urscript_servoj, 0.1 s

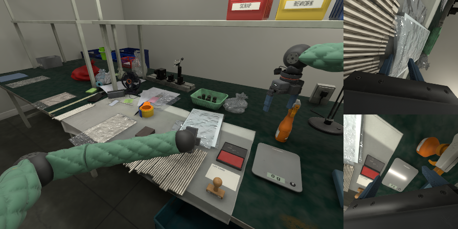R joints -14 110 12 108 108 -81 21, 637 -606 219, 0 0 -100, 0 -100 0, 110. L joints 70 14 -86 110 21 -68 157, 719 -263 38, 67 -47 -57, 47 -33 82, 41. Torso joints 514. Camera 149 -26 546, 84 -18 -52, -22 -98 0
servoj([-0.2404, 1.9269, 0.2118, 1.8812, 1.8836, -1.4220, 0.3669]) # right
rq_move(0) # right
servoj([1.2174, 0.2463, -1.5071, 1.9126, 0.3741, -1.1918, 2.7409]) # left
rq_move(160) # left
set_torso([0.514])

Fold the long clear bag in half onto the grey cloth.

servoj([-0.2385, 1.9273, 0.2119, 1.8809, 1.8847, -1.4241, 0.3667]) # right
servoj([1.1925, 0.2423, -1.4770, 1.9107, 0.3631, -1.2022, 2.7099]) # left
rq_move(199) # left
set_torso([0.512])
